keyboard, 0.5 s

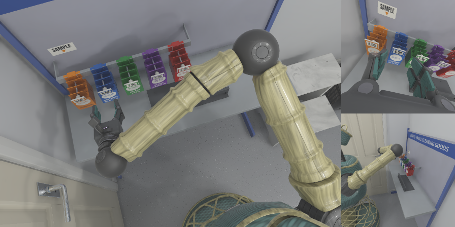R -261 847 324, -25 47 85, 96 -1 28, 61. Camera 1115, -5 94 34, 100 5 0

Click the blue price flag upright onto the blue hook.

esc
